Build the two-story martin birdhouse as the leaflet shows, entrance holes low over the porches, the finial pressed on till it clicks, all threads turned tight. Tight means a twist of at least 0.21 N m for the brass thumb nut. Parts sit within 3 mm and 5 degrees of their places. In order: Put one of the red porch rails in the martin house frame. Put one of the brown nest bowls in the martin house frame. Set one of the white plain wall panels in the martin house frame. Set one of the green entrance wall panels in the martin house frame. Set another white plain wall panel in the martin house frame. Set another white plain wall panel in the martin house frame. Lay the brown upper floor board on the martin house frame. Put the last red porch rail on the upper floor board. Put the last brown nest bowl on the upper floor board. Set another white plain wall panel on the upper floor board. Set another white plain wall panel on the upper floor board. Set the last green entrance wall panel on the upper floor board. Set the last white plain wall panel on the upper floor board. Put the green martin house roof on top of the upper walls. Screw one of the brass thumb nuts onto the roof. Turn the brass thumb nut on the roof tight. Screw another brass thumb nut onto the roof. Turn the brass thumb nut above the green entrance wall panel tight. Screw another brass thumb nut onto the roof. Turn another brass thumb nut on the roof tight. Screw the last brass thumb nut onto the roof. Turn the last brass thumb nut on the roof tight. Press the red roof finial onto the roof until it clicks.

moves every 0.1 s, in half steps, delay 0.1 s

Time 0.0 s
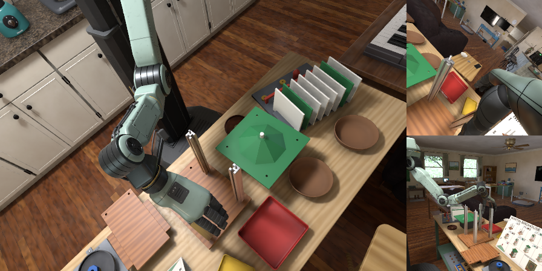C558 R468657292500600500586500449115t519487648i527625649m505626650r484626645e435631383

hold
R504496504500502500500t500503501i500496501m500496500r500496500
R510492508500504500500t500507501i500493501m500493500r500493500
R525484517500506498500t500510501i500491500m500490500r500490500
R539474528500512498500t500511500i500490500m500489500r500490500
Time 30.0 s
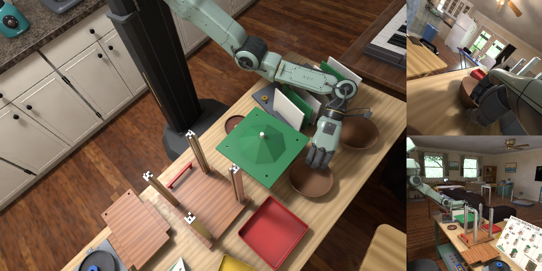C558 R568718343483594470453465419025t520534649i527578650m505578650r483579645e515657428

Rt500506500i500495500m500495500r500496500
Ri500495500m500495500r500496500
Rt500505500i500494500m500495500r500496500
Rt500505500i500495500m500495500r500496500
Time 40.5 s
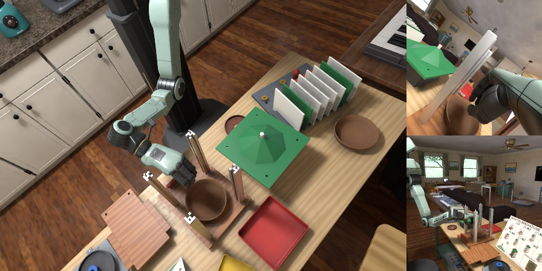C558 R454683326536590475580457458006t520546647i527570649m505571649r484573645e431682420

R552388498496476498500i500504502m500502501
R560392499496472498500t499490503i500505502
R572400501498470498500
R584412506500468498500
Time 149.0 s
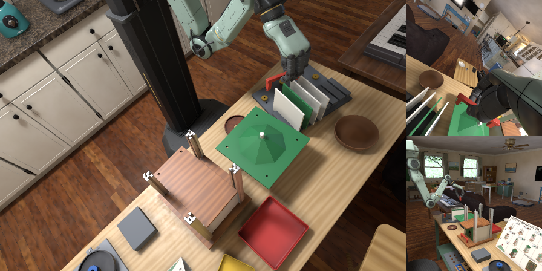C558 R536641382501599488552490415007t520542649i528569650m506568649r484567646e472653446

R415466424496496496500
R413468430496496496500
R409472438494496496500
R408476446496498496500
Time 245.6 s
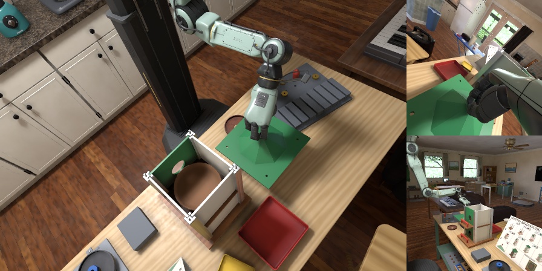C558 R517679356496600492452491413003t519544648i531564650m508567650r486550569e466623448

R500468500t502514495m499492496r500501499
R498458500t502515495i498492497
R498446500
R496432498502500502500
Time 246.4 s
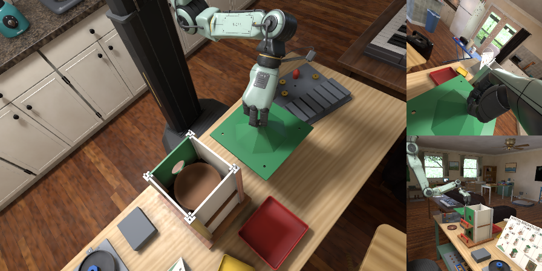C558 R516655356495600492453491412002t520544648i531564650m508566649r486551568e468622446

R492406490
R487406487498500504500
R483408479498498504500
R477416471498498502500
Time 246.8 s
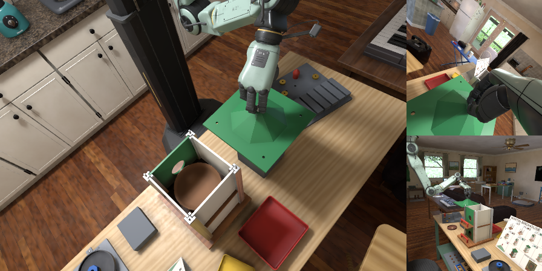C558 R513633353492599491454489412002t520544648i531564650m508566649r486551568e473619439

R466426461498498502500
R458438450498498500500
R449452440
R441468437500500498500
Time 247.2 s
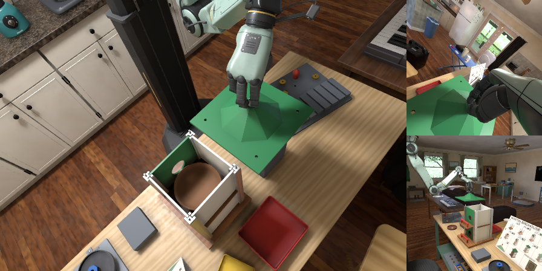C558 R505618343492599490456488411002t520544648i531564650m508566649r486551568e475616430

R435480437
R431488439498502500500
R429492441
R425498445498502502500
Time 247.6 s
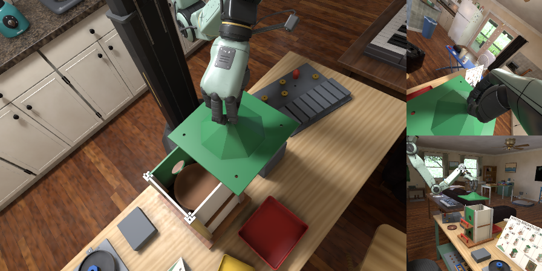C558 R492614331493599490455488411002t520544648i531564650m508566649r486551568e471614424

R424504449498502502500
R426510453
R428520461498502500500
R437524471500504498500
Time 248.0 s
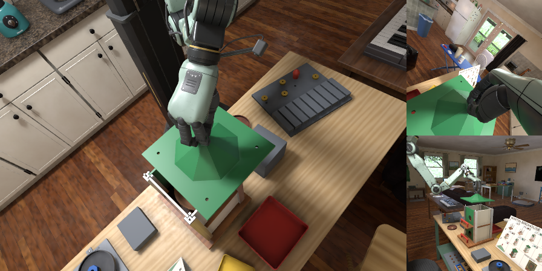C558 R474616318492599490454488412002t520544648i531564650m508566649r486551568e463613418

R449524480502502496500
R463520488502500496500
R478514493
R490506496500502498500
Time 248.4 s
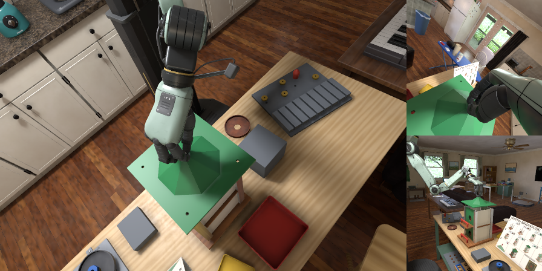C558 R464622314495600492453491412002t520544648i531564650m508566649r486551568e458613417

R498500500
hold
hold
hold
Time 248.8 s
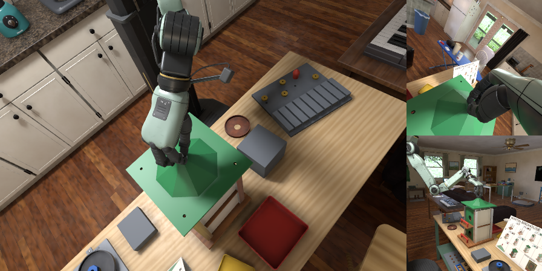C558 R463622313496600492452491413002t520544648i531564650m508566649r486551568e458613417

hold
hold
hold
hold
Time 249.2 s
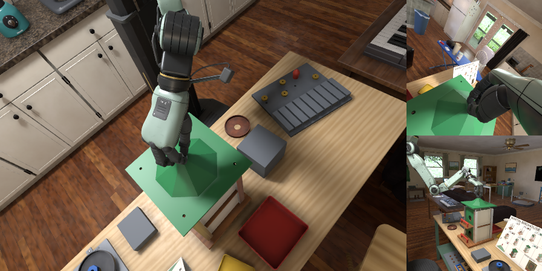C558 R463622313496600492452491413002t520544648i531564650m508566649r486551568e458613417

hold
hold
R500498502498498500500
R500500500
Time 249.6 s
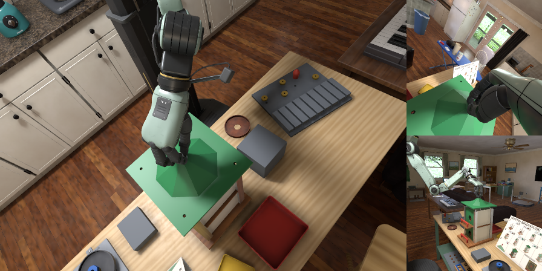C558 R463622313496600492452491413002t520544648i531564650m508566649r486551568e458614418

R500502500498498498500
R500504500498496498500
R500506502496496498500
R498508502
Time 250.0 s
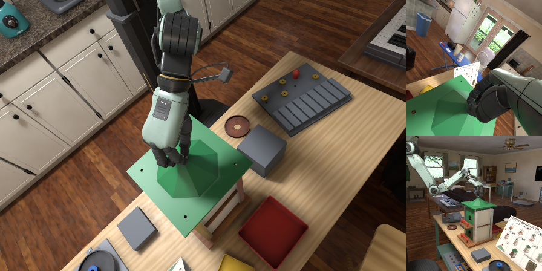C558 R463623313497599490454490412002t520544648i531564650m508566649r486551568e457615419

R500508500498498500500
R500508500
R500508500
R500506500
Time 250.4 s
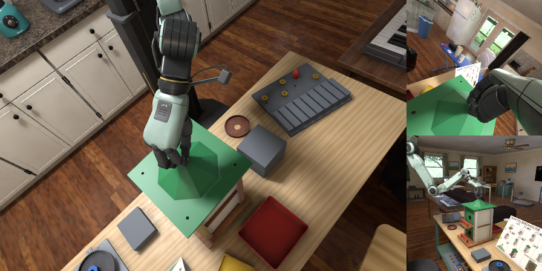C558 R463626313497599489455489411002t520544648i531564650m508566649r486551568e457615421

R500502502t501514495
hold
hold
hold
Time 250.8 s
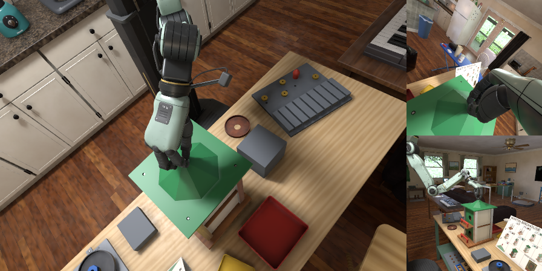C558 R463627313497599489455489411002t520544648i531563650m508566649r486551568e457616421

hold
R500502500
R500508500
R500510502
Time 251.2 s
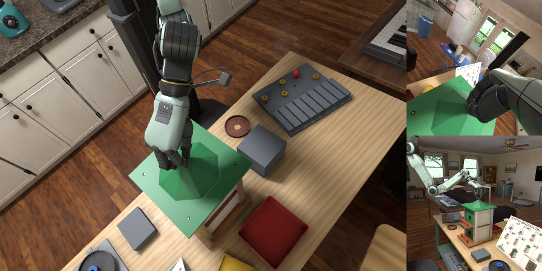C558 R463628313497599489455489411002t519544648i531563650m508566649r486551568e457616422

R500508502
R500504500
hold
hold
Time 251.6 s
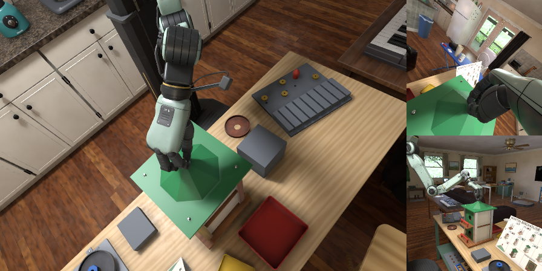C558 R463629313497599489455489411002t519544648i531563650m508566649r486551568e456616422

R500500502t501511497i499494498m500494497
Rt500504499i500498499m500498499
Rt500499500i500501500m500501500
hold
R500500500t500499500i499501500m500501500
Rt500499500
Rt500497500i500503500m500503500
Rt500492500i500510500m500507500r500499503
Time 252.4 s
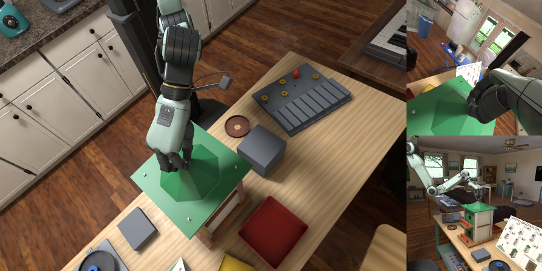C558 R463629313497599489455489411007t519541648i531566650m508569650r486551568e456616422

Rt500490500i501515499m500512500r500498507
Ri499513499m500509500r500497508
Rt500497500i499506500r500498508
hold
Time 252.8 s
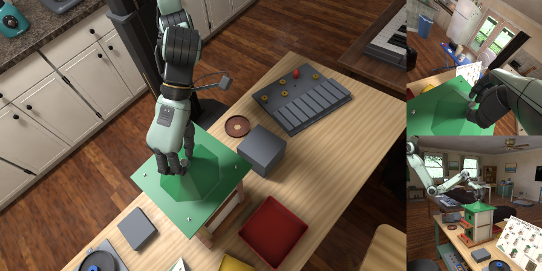C558 R463629313497599489455489411029t519532648i531581649m508580650r487548576e456616422

Ri500499500r500500503
hold
Rr500500501
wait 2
R500488500t500496500i500504500m500504500
R500476500t500494500i500506500m500506500
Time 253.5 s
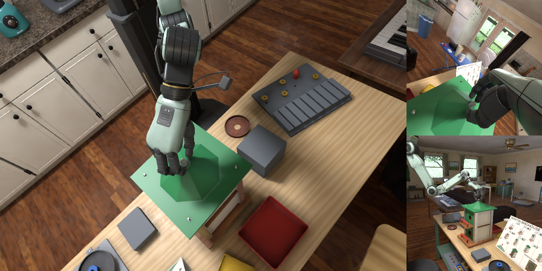C558 R463630313497599489455489411029t519532648i530580649m508580650r487548579e456616422

R500460500
R502450502
R508458506502500500500
R518474509
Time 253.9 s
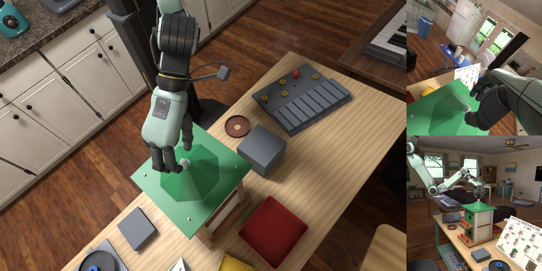C558 R463620313497599489455489411040t519527648i531586649m508586650r487548580e458614418

R537490522504502502500
R558504537506502504500
R576516551508502504500
R589526562510502504500
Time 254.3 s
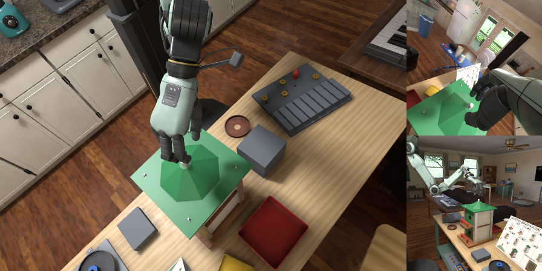C558 R473619320496600492454491411040t519527648i531586649m508586650r487548580e463614421

R589536570510502504500
R585544572510502502500
R579550577510502502500
R576554579510502502500
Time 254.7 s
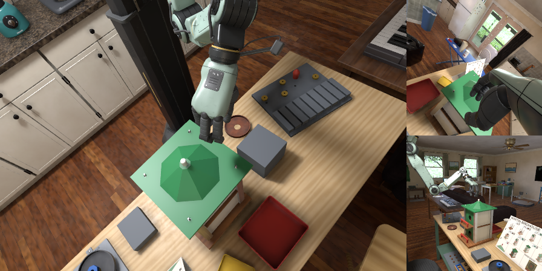C558 R492628336493600499453496412040t519527648i531586649m508586650r487548580e469617429

R570558579510500500500
R566562581508500500500
R560566583506498500500
R556566584
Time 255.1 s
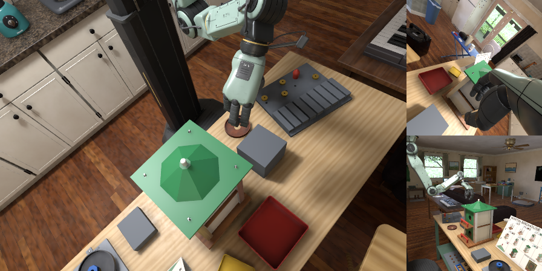C558 R507641354492600504453500412040t519527648i531586649m508586650r487548580e470620440

R550568586504496498500
R546572586504494496500
R542574586502494496500
R538576588500492496500
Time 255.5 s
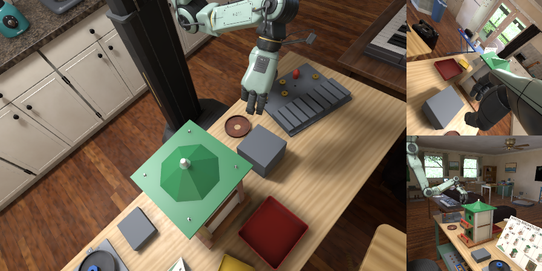C558 R517654371493600506455502411040t519527648i531586649m508586650r487548580e467623448

R532578591498492496500
R528578589498492496500
R524578589500492496500
R518580589500492496500
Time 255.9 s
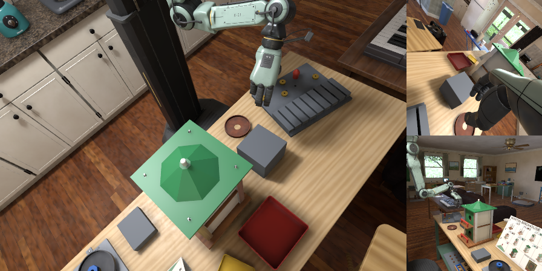C558 R525673393494600503461500408040t519527648i531586649m508586650r487548580e459625460

R514582589500490494500
R510582590500490494500
R504582588498490496500
R500578584498490496500
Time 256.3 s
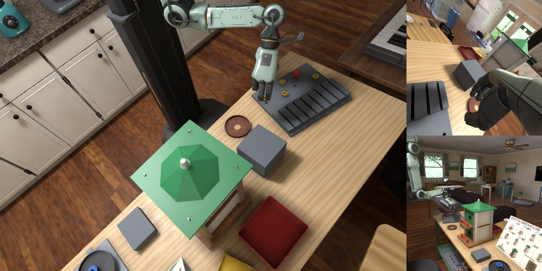C558 R528692413497600501468500405040t519527648i531586649m508586650r487548580e452626465

R497568570500492496500
R496554554502494496500
R496536536
R495522522502498498500
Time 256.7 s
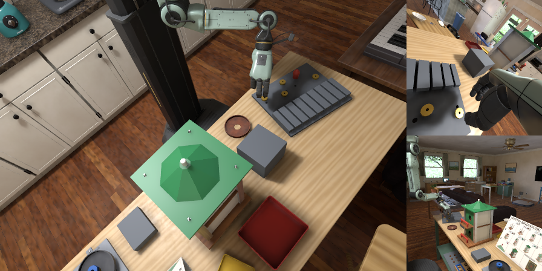C558 R527705427499600499473499404040t519527648i531586649m508586650r487548580e449626466

R498510510
hold
R502500500
hold
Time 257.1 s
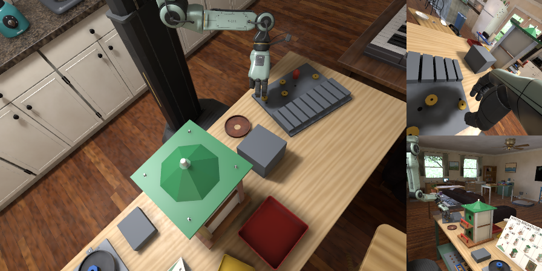C558 R527707429499600499473499404040t519527648i531586649m508586650r487548580e448626466

R500500500
hold
hold
R504506496
R508514492
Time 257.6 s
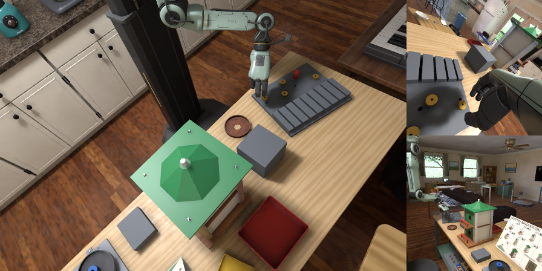C558 R527708429499600500473500404040t519527648i531586649m508586650r487548580e449626466

R509526488
R511536485500498498500
R510536490
R504532496
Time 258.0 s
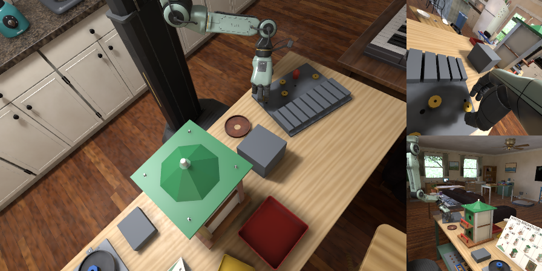C558 R529714426500600500474500403040t519527648i531586649m508586650r487548580e452626465

R500526500
R500520500
hold
R500502500
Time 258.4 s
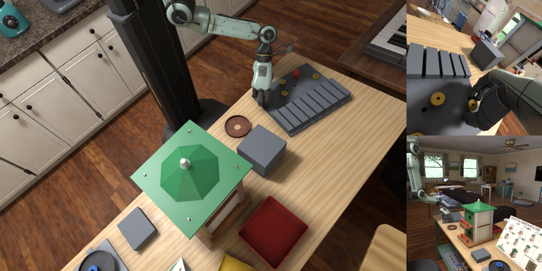C558 R529719426500600500474500403040t519527648i531586649m508586650r487548580e455626465

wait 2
Rt500502500m500498500
Rt500505500i500496500m500495500
Rt500509500i500493500m500492500
Rt500511500i500490500m500490500
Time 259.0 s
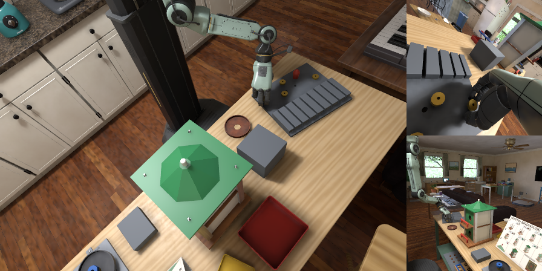C558 R529719426500600500474500403032t519531649i531582650m508581650r487548580e455626465

Rt500510500i500489500m500493500
Rt500503500i500496500m500495500
Rt500498500m501500500
Rt500504499m500497499
R500502500t501510497i499497499m500495498r500500497
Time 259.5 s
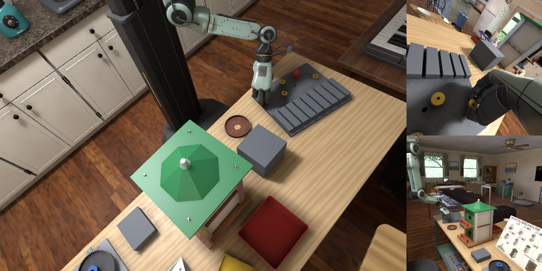C558 R529719426500600500474500403021t520536649i531575650m508576650r487548580e455626465

Rt501512497i499496499r500500496
Rt501512497i499495499m500494498
Rt500510498i500496499r500500497
Rr500500497
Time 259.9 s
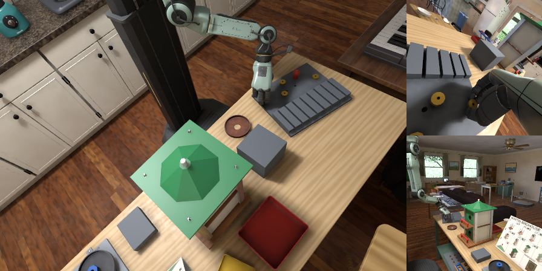C558 R529719426500600500474500403019t520537648i530575650m508575650r487548576e455626465

Rt500511497i499495498r500500497
Rm500494497r500501497
R500500500r500501497
R500490500r500501497
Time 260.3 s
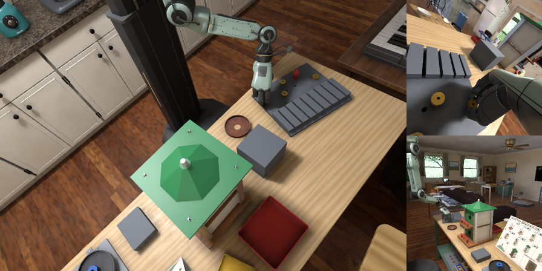C558 R529719426500600500474500403018t520537649i530575649m508575650r487549572e455626465

R500478498
R500464496r500501498
R499452488502496500500
R499442468502486500500
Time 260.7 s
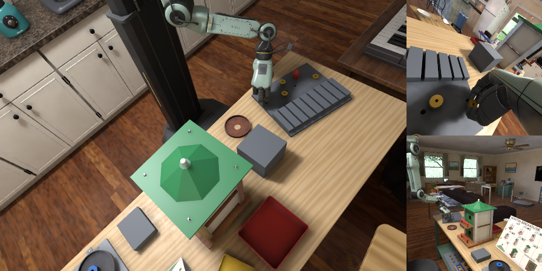C558 R529713425500600500475500403019t520537649i530575649m508575650r486550569e452626465

R494436448502480502500r500502499
R487428431504474502500
R482422421504468502500
R478422419502466502500
